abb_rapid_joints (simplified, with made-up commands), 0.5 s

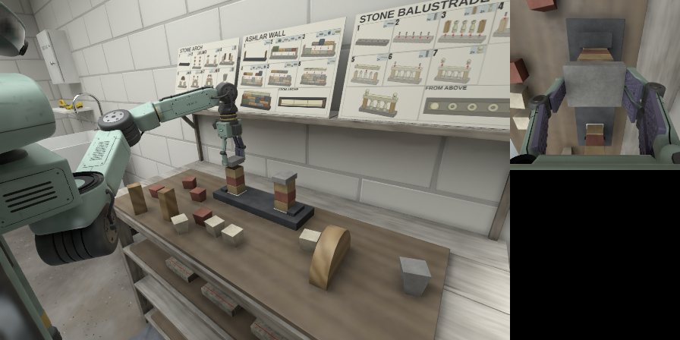R joints -54 112 84 79 -111 -100 63, 776 113 187, 0 -1 -100, 100 -1 0, 69. Torso joints 601. Base. Camera 136 -551 498, 70 61 -37, 63 -77 -7
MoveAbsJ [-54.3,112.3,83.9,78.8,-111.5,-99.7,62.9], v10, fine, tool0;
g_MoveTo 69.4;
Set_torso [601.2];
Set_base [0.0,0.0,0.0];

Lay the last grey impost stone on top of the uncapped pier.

MoveAbsJ [-55.0,111.0,84.0,80.4,-110.6,-98.5,62.1], v30, fine, tool0;
g_MoveTo 61.8;
Set_base [-0.2,0.1,0.0];
